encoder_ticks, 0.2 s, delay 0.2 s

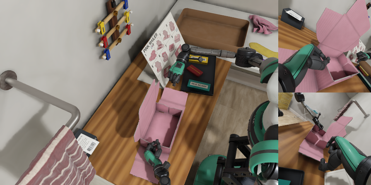R joints 49 50 -46 62 129 -81 -94, 509 -260 90, 3 47 -88, 7 88 47, 28, tips 16 17 107, 16 77 107, 6 44 74, -10 40 66, -21 39 60. L joints 10 42 -27 92 128 -29 -13, 490 116 64, 2 -97 -25, -100 -1 -4, 0, tips 29 -48 119, 18 -47 120, 6 -44 72, -9 -41 65, -21 -39 58. Torso joints 294. Base. Camera 323 652 1195, 26 -56 -79, -93 -38 -4
2606,2620,1526,2754,3517,1127,984,28,16,17,107,16,77,107,6,44,74,-10,40,66,-21,39,60,2164,2524,1746,3096,3506,1714,1896,0,29,-48,119,18,-47,120,6,-44,72,-9,-41,65,-21,-39,58,294,0,0,2048

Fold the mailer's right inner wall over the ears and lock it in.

2613,2613,1523,2742,3513,1123,984,70,16,-7,124,18,103,125,4,83,124,-13,66,117,-22,48,98,2165,2502,1746,3063,3510,1695,1876,7,15,-31,124,15,-62,125,7,-44,72,-10,-41,64,-21,-39,58,293,0,0,2048
